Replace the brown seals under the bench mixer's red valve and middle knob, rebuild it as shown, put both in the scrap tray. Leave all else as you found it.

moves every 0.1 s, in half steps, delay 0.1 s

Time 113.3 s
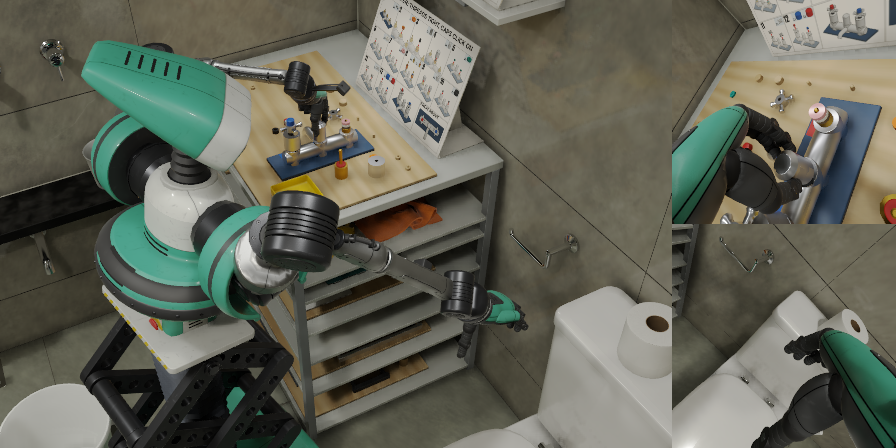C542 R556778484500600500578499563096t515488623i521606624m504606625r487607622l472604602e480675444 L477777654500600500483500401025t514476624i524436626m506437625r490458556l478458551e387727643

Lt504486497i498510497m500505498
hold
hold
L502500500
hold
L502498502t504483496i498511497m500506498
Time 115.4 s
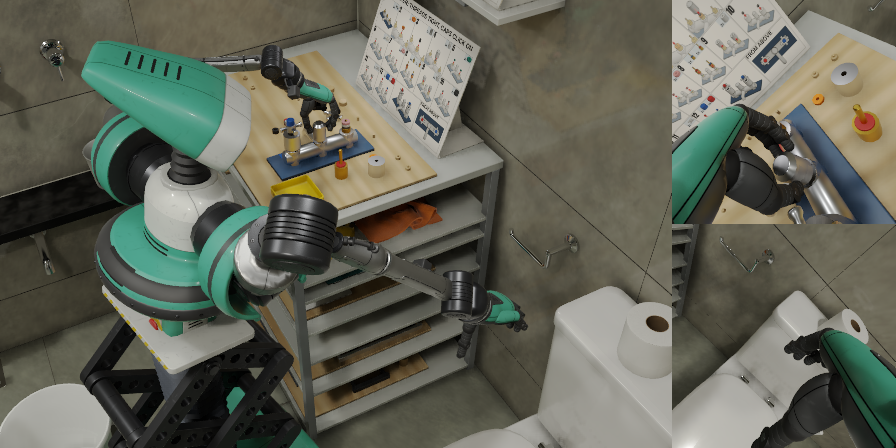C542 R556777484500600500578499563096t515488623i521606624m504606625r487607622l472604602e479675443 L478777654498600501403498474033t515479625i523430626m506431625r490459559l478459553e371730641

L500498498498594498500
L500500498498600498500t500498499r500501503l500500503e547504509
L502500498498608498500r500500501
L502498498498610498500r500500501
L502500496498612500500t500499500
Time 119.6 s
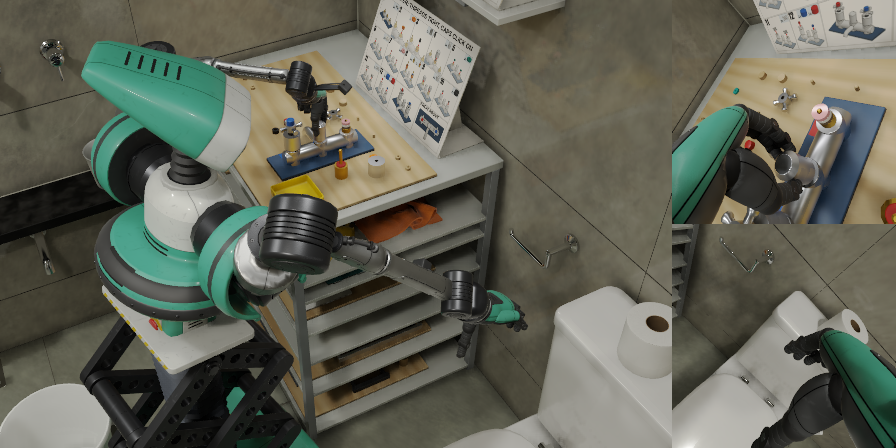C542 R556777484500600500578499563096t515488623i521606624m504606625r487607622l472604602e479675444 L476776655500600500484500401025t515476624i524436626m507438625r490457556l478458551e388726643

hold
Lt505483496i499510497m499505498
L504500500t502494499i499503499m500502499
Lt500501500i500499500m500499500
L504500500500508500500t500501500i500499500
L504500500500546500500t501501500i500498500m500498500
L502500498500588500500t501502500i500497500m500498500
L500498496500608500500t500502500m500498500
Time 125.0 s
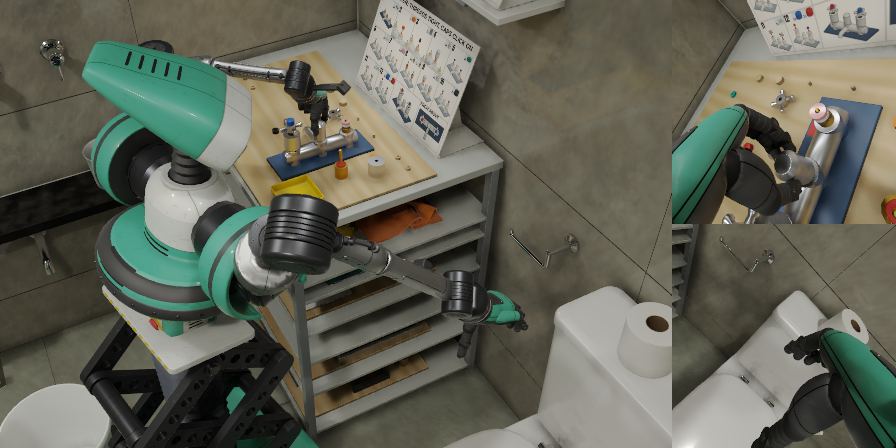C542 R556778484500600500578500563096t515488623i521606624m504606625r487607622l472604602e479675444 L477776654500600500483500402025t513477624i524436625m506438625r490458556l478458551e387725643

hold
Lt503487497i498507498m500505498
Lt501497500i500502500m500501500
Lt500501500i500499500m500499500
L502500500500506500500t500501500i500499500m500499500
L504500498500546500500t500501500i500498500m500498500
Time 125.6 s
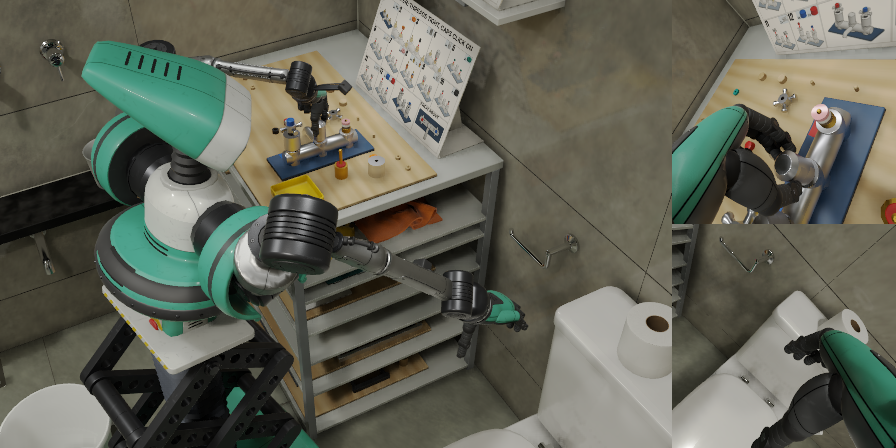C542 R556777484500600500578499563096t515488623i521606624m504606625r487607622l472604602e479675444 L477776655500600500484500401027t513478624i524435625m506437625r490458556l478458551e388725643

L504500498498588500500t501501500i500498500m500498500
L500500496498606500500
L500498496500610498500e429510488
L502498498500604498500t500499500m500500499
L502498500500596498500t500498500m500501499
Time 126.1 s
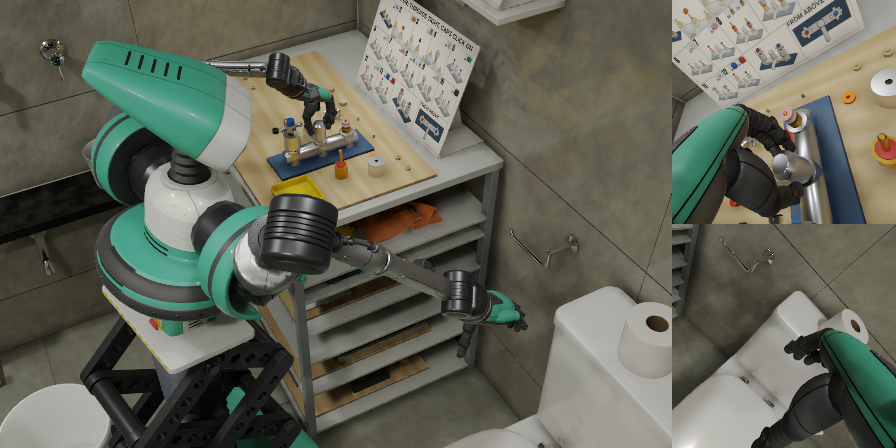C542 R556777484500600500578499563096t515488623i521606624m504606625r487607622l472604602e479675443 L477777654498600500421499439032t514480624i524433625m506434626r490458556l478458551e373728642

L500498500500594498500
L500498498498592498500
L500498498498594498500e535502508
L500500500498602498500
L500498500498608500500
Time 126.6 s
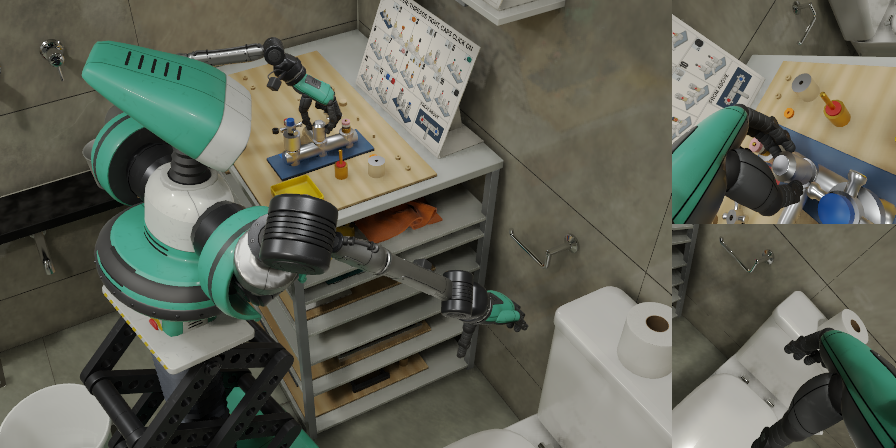C542 R556777484500600500578499563096t515488623i521606624m504606625r487607622l472604602e479675444 L477776653499600500403499523030t514478624i524433625m506434625r490458556l478458551e374730642

L500500498500612500500
L500500496500612500500e608500501
L500500496500612502500
L500498498500598502500
L500500498498556502500
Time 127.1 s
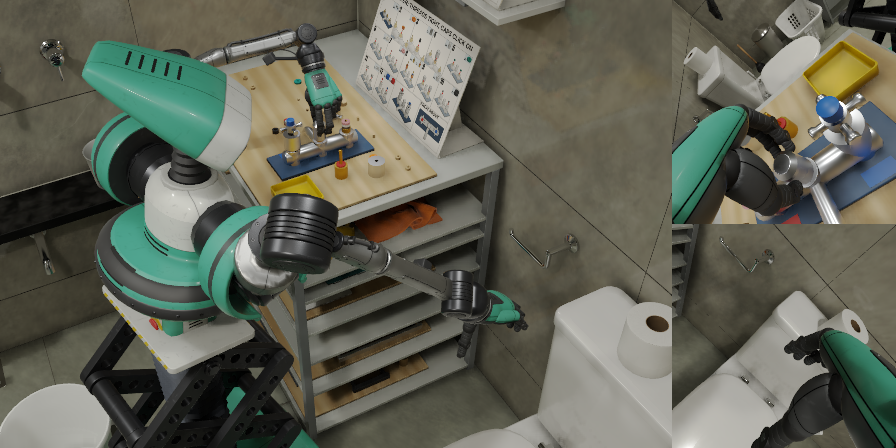C542 R556777484500600500578499563096t515488623i521606624m504606625r487607622l472604602e479675444 L477776653500600501470500595030t514478624i524433625m506434625r490458556l478458550e399731643

Lt499499499
Lt499498499
hold
Lt501500501i499504500m501502501r501502510l501503509
Li499505500m501504501
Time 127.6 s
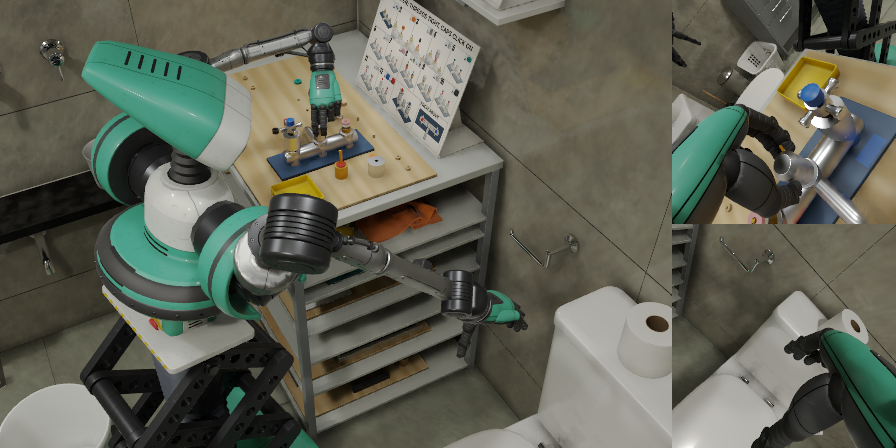C542 R556777484500600500578499563096t515488623i521606624m504606625r487607622l472604602e479675444 L477776653500600499494501600030t513478623i524433625m506434625r490458556l478458550e407731641

Li500505500
Lt501500500i500499500
Lt501491499i499503499m500503499
Lt502483497i499507498m499506497r499500497l500500498
L500500502500486500500t502482496i499510497m499508496l501500497
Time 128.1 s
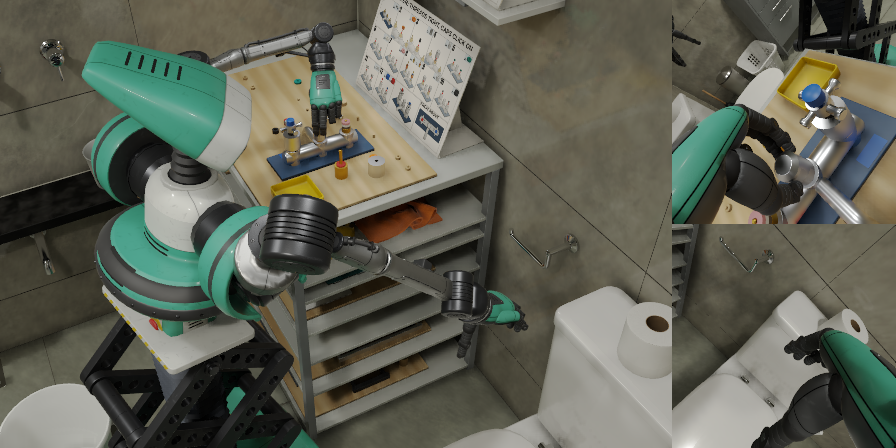C542 R556777484500600500578499563096t515488623i521606624m504606625r487607622l472604602e479675444 L477776653499600500494500600027t514478624i524435626m507437626r490460566l479461559e407731641

L500500500502446500500t502486497i499508498m499507497r500500497e443496512
L500500500502408500500r500500497l501499497
L498498502500392498500t502485496i498509497
L498498502500388498500t502482495i498510497m500507497r500500497l500500498e390496501
L498500500500388498500t503480495i498511497m500509497r500499497l500500498
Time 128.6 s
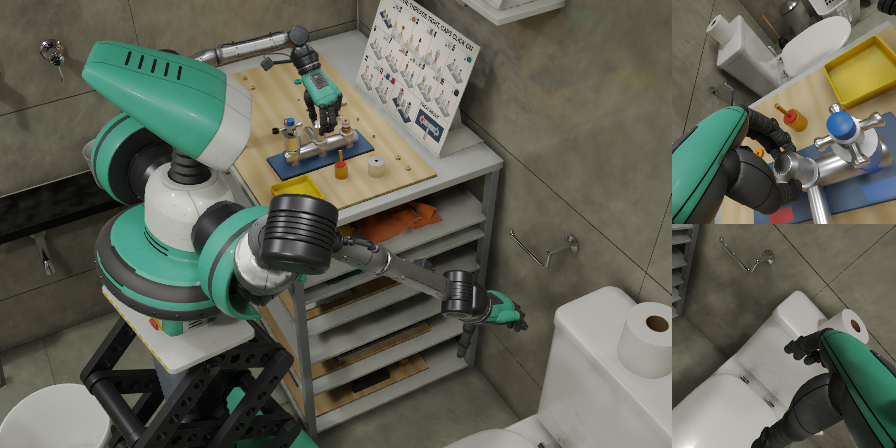C542 R556777484500600500578499563096t515488623i521606624m504606625r487607622l472604602e479675443 L478776653499600501432499574025t514476624i524436625m506438625r490460561l479460555e390731644

L498498500500390498500m500509496l500500498
L498498500500398498500r500499498l500499498
L498500500500404498500r500499498
L498500498500406498500e476486494
L498500498500408500500
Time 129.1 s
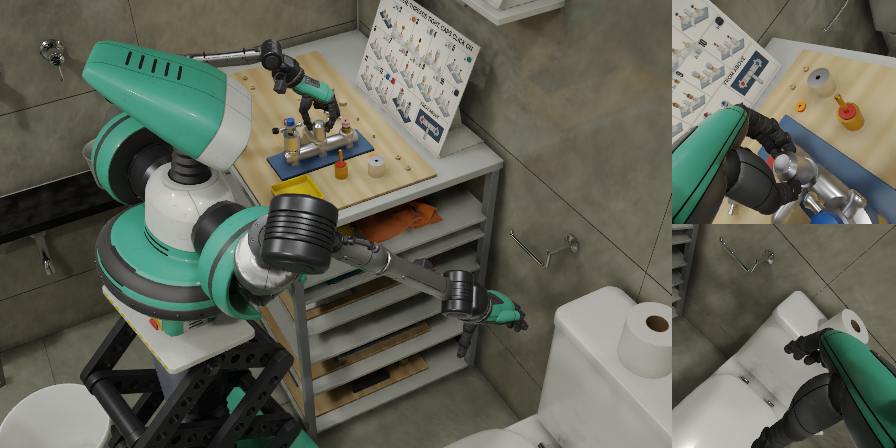C542 R556777484500600500578499563096t515488623i521606624m504606625r487607622l472604602e479675444 L478776654499600500401499486025t513476624i524436626m506437625r490458557l479459552e371730641

L498500498500404502500i498511496r499499499l500499499
L500500500502396502500
L500500500502390502500
L498500500502388500500e585480509
L498500500502410500500
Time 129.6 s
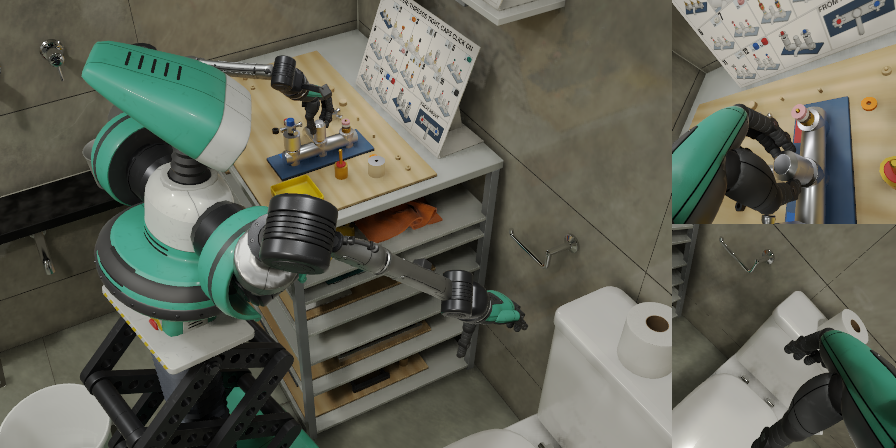C542 R556777484500600500578499563096t515488623i521606624m504606625r487607622l472604602e479675444 L477776654500600499455499411025t513476624i524436625m506437625r490458556l478458551e378727643

L500498500502454502500
hold
hold
hold
hold
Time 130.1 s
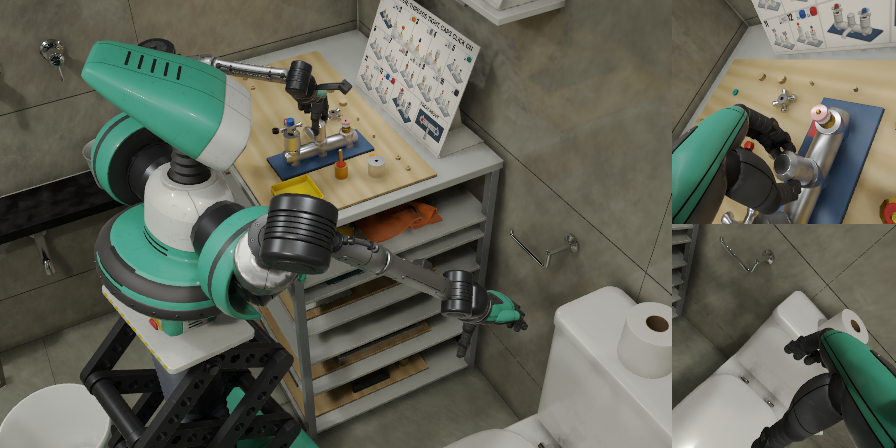C542 R556777484500600500578499563096t515488623i521606624m504606625r487607622l472604602e479675444 L477776654500600500483500401025t513476624i524436625m506437625r490458556l478458551e388724643

hold
L502498502500498500500
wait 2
Lt504484496i499509497m500507497
Lt502494499i499503499m500503499
Lt500501500i500499500m500499500
L502498500500508500500t500501500i500498500
L502500498500546500500t500501500i500498500m500498500
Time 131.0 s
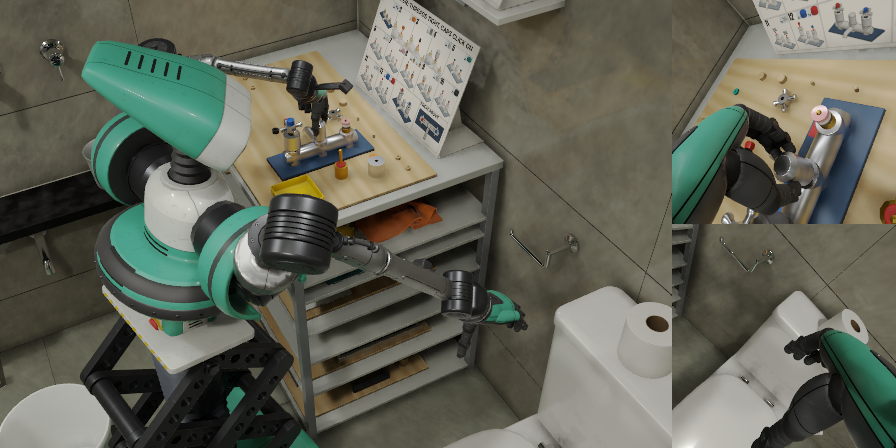C542 R556777484500600500578499563096t515488623i521606624m504606625r487607622l472604602e479675444 L477776655500600500484500401027t512478624i524436625m506437625r490458556l478458551e388724643

L502500498500588500500t501501500i500497500m500498500
L500500498500608500500t500501500m500498500
L500500498500610498500t500501500e429508488
L500500498500604498500t501499500i500498500m500496500r500501502l500501501
L500498498500596498500t501497500r500500503l500500503
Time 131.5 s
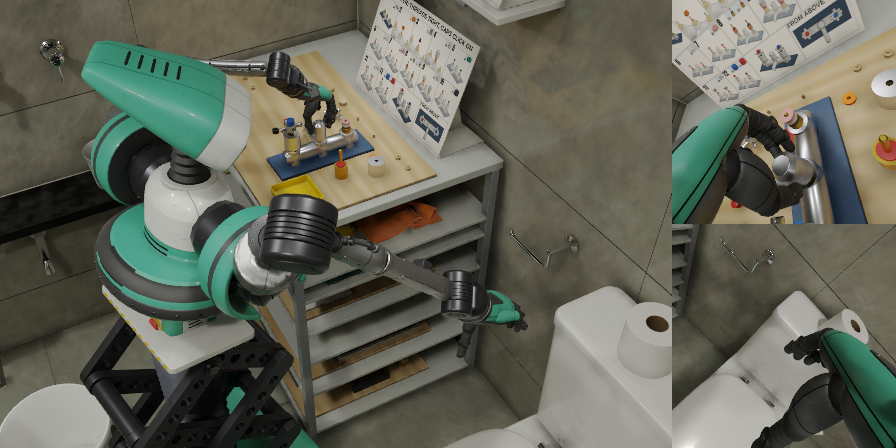C542 R556777484500600500578499563096t515488623i521606624m504606625r487607622l472604602e479675443 L478776654498600500421499439033t513480624i524432625m506434625r490458556l478458551e374727642

L500500498498592498500t502497500r500501503l500501503
L502498500498592498500r500501507l501502505
L502498500498596498500t501498500
L500500498498602500500l501501503
L500500498498608500500e579504511
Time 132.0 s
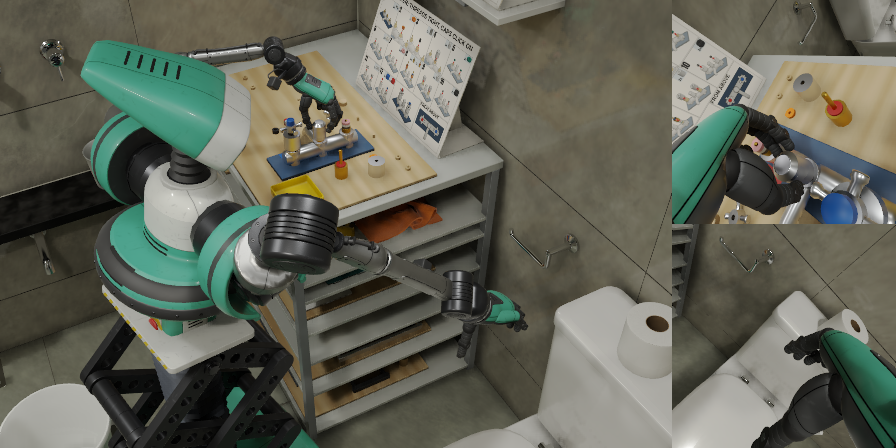C542 R556777484500600500578499563096t515488623i521606624m504606625r487607622l472604602e479675443 L478776654499600501403499523033t515478625i524430625m506430625r490459564l478461557e374730642

L502500498498612500500t500498500
L502500496498612500500
L500500496498612500500e614500491
L500498496498598502500
L500498496500556502500
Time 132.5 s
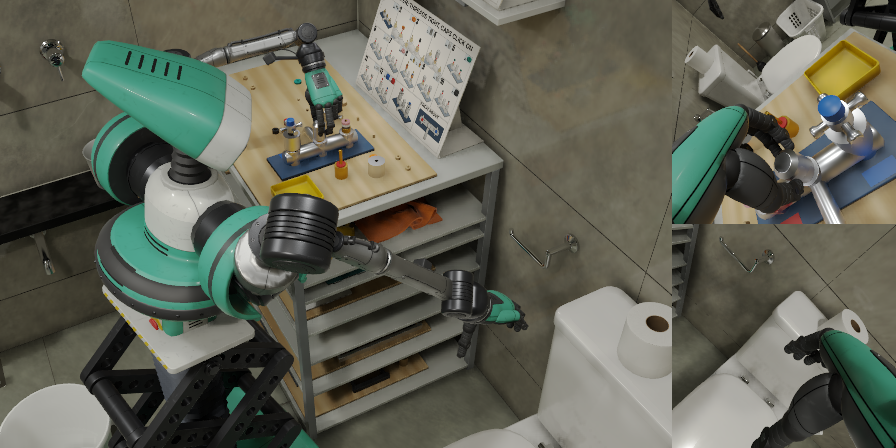C542 R556777484500600500578499563096t515488623i521606624m504606625r487607622l472604602e479675444 L478776653500600500470500595032t515477625i524430625m506430625r490459565l479461558e399731643

L500498498500520502500t499499499
hold
hold
hold
Lt501500500m501501500r500500501l500500502
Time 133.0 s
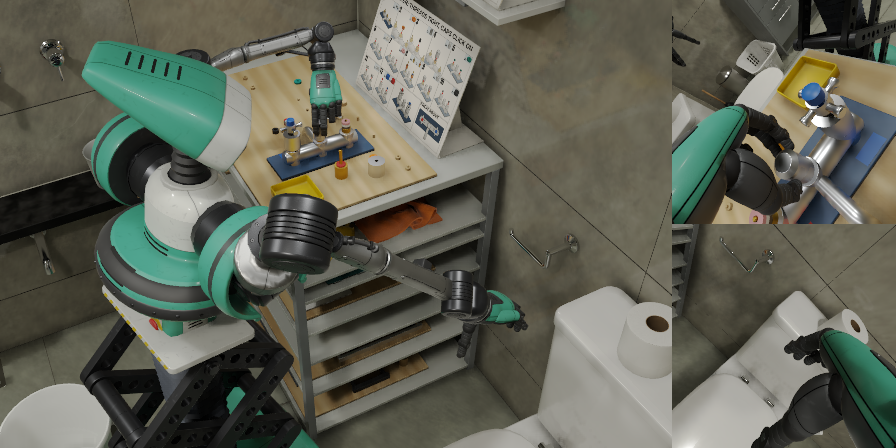C542 R556777484500600500578499563096t515488623i521606624m504606625r487607622l472604602e479675444 L478776653499600500495500600032t514477624i524430625m506430625r490459565l479461558e408731641

Li500504500m501505500
Lt501500500
Li500504500m500505500
Li500499500m500505500
L498500500500492500500t501496500i499502500m500502499
L500500500500452500500t501487498i499505499m499504498r500500498l501499498
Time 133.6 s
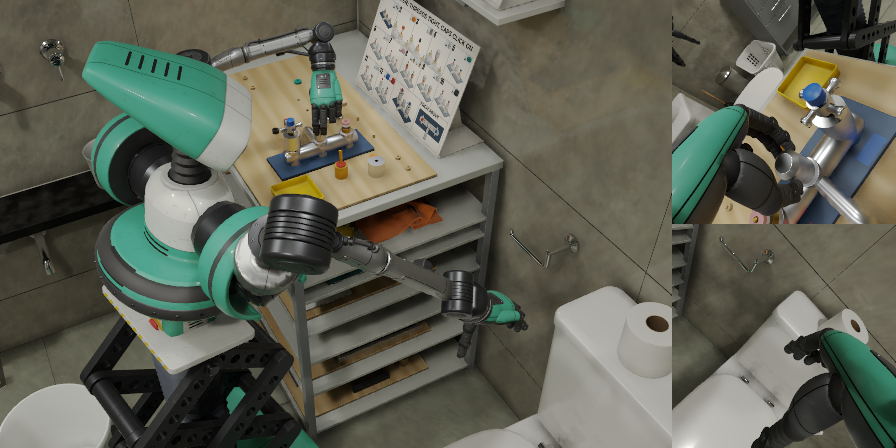C542 R556777484500600500578499563096t515488623i521606624m504606625r487607622l472604602e479675444 L478776653499600500495500600029t515478624i524433625m507436626r490459566l478461560e408730641

L500500502500412500500t501484497i499507498m499505497r500500497e407498514
L498498500500392498500t502484496i499507498m500505498l501500497
L498498500500388498500t503483496i499509498m500506498r500500497l501500497
L498498498500388498500t504481495i499510497m500507497r500500497
L500498498500390498500t505482495r500500497l500500498e411488490
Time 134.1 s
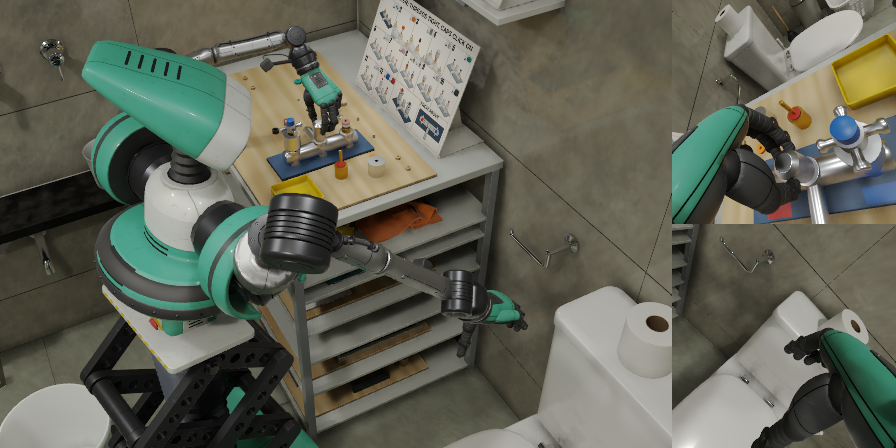C542 R556777484500600500578499563096t515488623i521606624m504606625r487607622l472604602e479675444 L478776654499600501427499569025t513475624i524434625m506437625r490459563l479461556e386730644

L500498498500396498500r500499497l500500498
L500498496500404498500t506481495l500500498
L500498496500408498500m500506498r500499497l500499498
L500498496500408498500
L502498496500404500500
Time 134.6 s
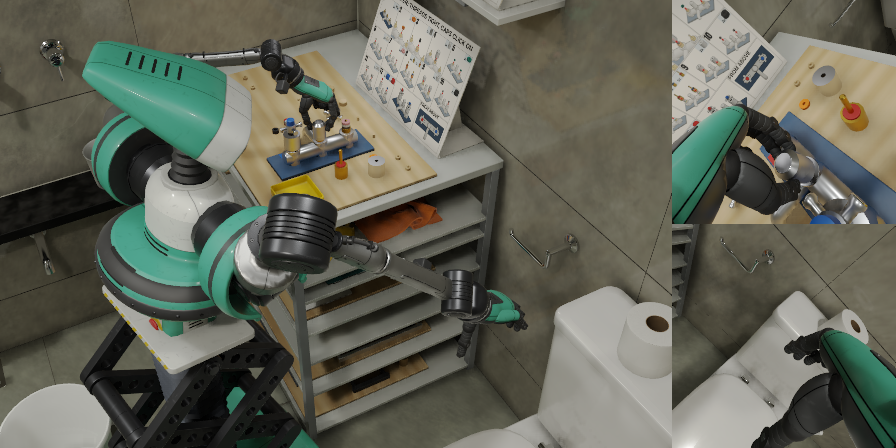C542 R556777484500600500578499563096t515488623i521606624m504606625r487607622l472604602e479675444 L477776655499600500402499481025t513475624i524435625m506437624r490458558l479460553e371728641

L502500498502398500500r500499498l500499499e539484508
L502500498502392500500
L502500500502390500500
L502500502502402502500e586480505
L504496500502442502500
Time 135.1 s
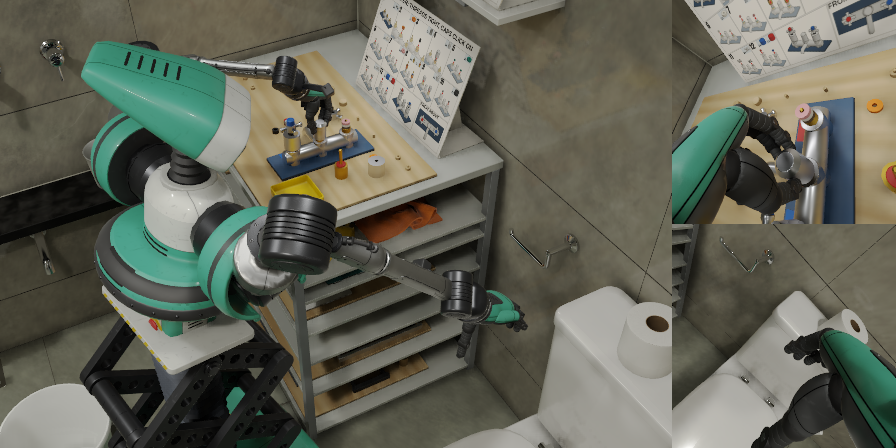C542 R556777484501600500578499563096t515488623i521606624m504606625r487607622l472604602e479675444 L477776654500600499460499408025t514475624i524434625m506438624r490457556l478459551e382725643

L504494500
L502492502
L502490502
hold
L502496500
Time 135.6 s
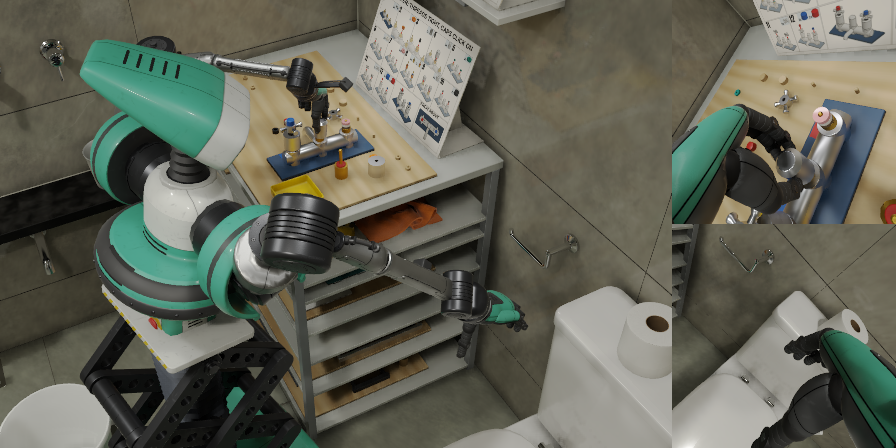C542 R556777484500600500578499563096t515488623i521606624m504606625r487607622l472604602e480675443 L477774655499600500484500401025t515475624i524434625m506438624r490457556l478459551e389723643

hold
hold
hold
L500494500t503482495i498510497m500504498
L500486500
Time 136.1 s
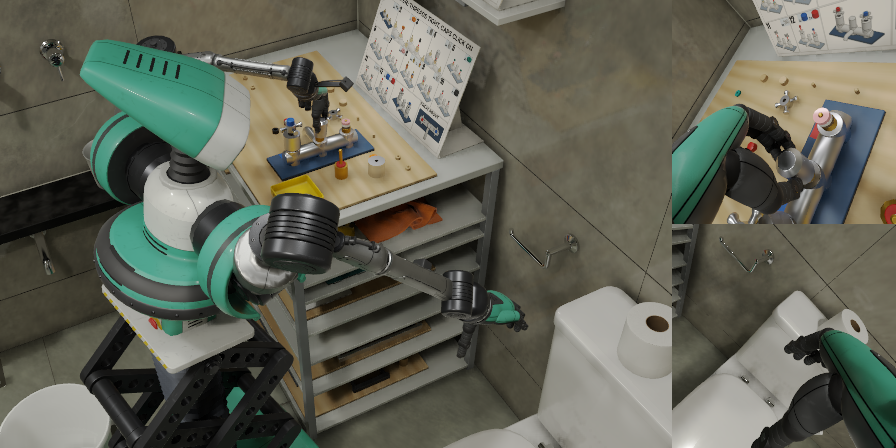C542 R556777484500600500578499563096t515488623i521606624m504606625r487607622l472604602e480675443 L477774654499600500484500401025t516475624i524434625m506438624r490457556l478459551e389723643

L500472500
L500462500t502484496i498510497m500504499
L500458500
L500458500500502500500
L496452500500510500500
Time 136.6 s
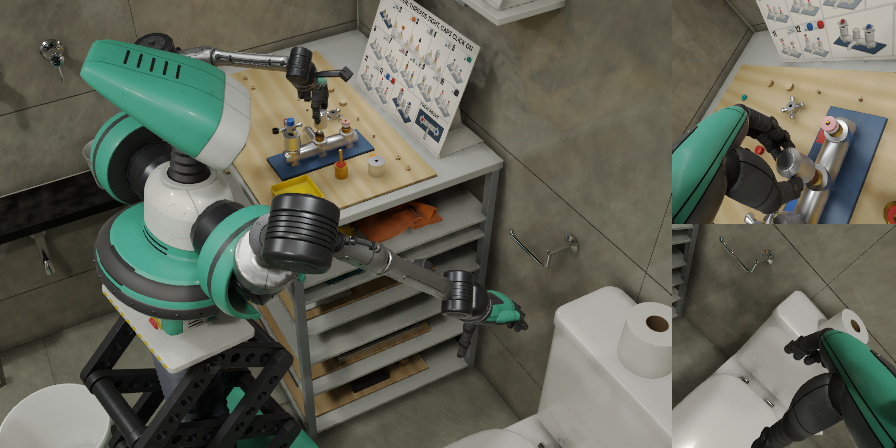C542 R556777484500600500578499563096t515488623i521606624m504606625r487607622l472604602e480675443 L477767655499600500484500401025t516475624i524433625m506438625r490457556l478459551e389721643

L488452501500520500500
L482462501500528500500
L480474503500534500500t500485496
L480478503500536500500
L480480501500536500500
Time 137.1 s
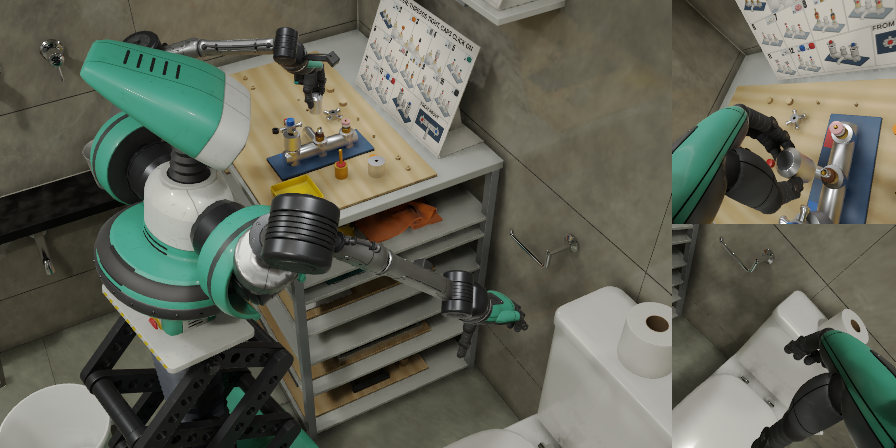C542 R556777484500600500578499563096t515488623i521606624m504606625r487607622l472604602e480675443 L474756655499600500464500407025t516475624i524433625m506438625r490457556l478459551e381719642

L480486501500536500500
L480490503500538500500
L478494503498538500500
L478496501498536498500
L480500501500536498500
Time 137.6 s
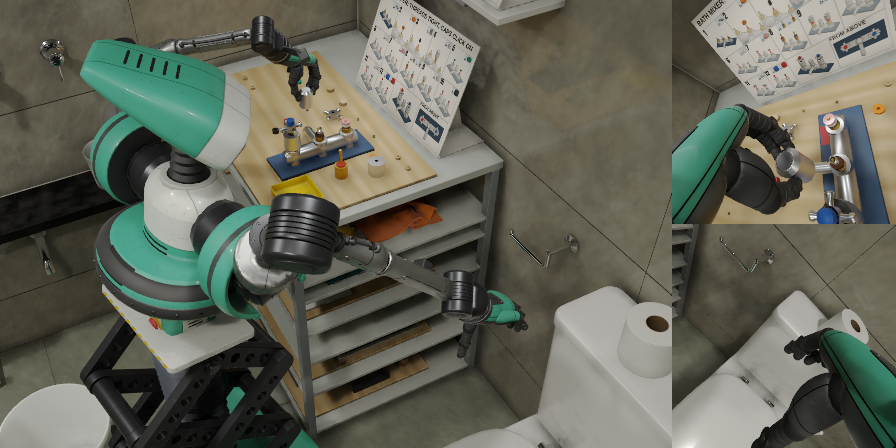C542 R556777484500600500578499563096t515488623i521606624m504606625r487607622l472604602e480675443 L469753656499600500434500425025t515475624i524433625m506437625r490457556l478459551e369722640

L480500503500536500500
L480498503500536500500
L480498503500536500500
L480500501500536500500
L480498501498536500500
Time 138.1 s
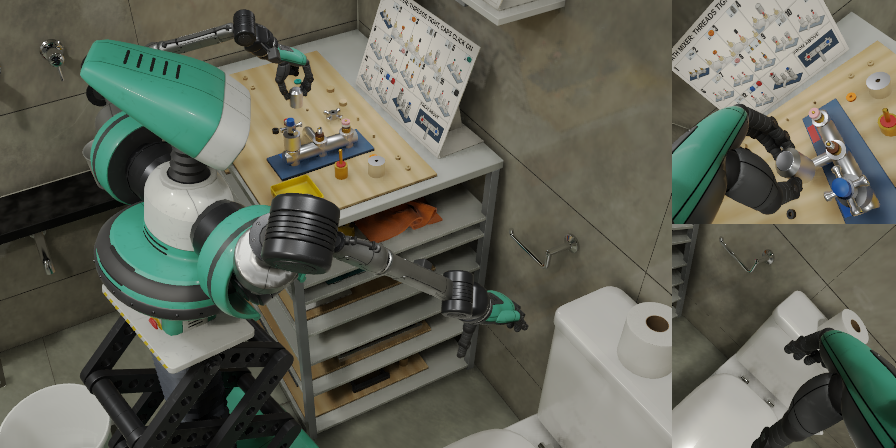C542 R556777484500600500578499563096t515488623i521606624m504606625r487607622l472604602e480675443 L463753656499600501412500452025t515475624i524433625m506437625r490457556l478459551e360726638

L480498503498536500500
L478498503500536500500
L478500503500538500500
L480500503500538500500
L480500501500536500500
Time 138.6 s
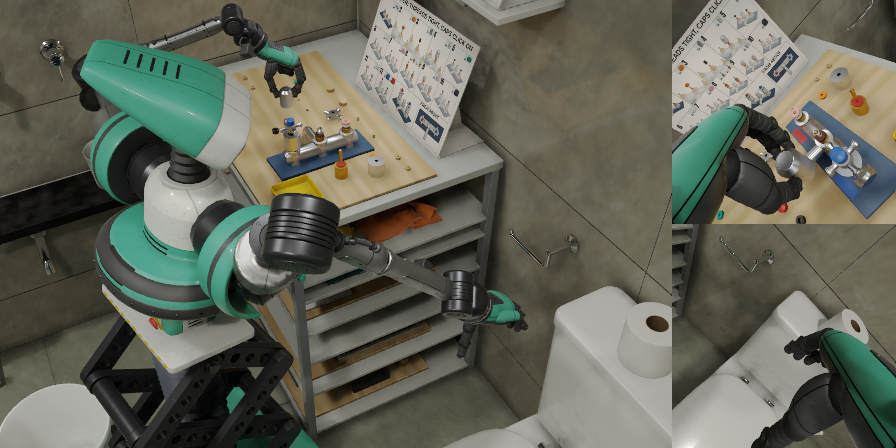C542 R556777484500600500578499563096t515488623i521606624m504606625r487607622l472604602e480675443 L458753657500600500401500485025t515475624i524433625m506437625r490457556l478459551e356727636

L480500501500536500500
L480508503498536500500
L480514503498536500500t500485496m500503499
L480518503500536500500
L480520503500536500500
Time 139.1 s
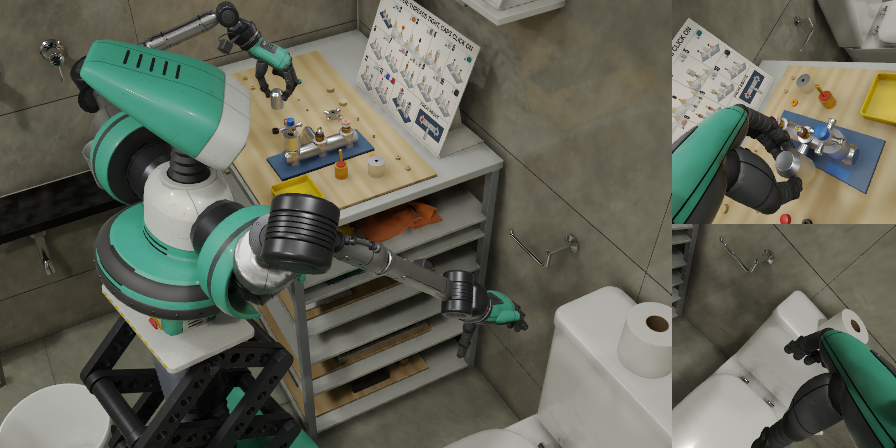C542 R556777484500600500578499563096t515488623i521606624m504606625r487607622l472604602e480675443 L452755658500600500402500519025t515475624i524433625m506437625r490457556l478459551e355728635

L480520501500538502500
L480518501500538502500
L480518501500536500500
L480520501500536500500
L478522503500536500500
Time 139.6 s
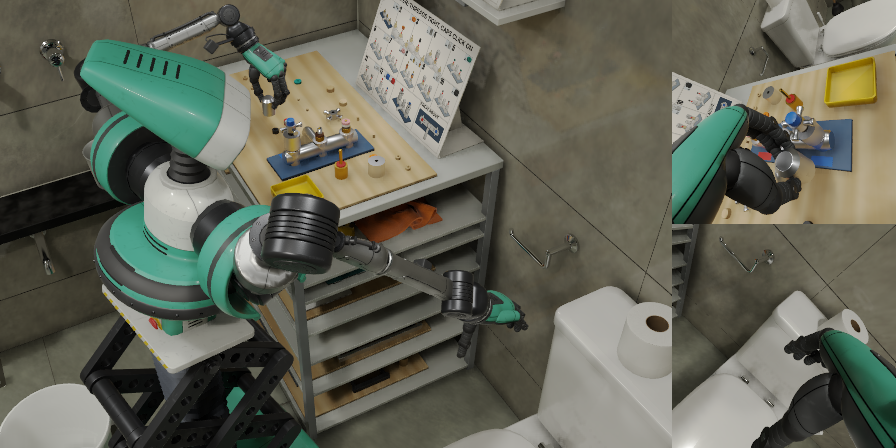C542 R556777484500600500578499563096t515488623i521606624m504606625r487607622l472604602e480675443 L447760658500600500414500552025t514474624i524433625m506437625r490457556l478459551e356729636

L478522503500536500500
L480528501500536502500e512496507
L480538501500536502500e515496509
L480560503500536500500
L480582503500534500500
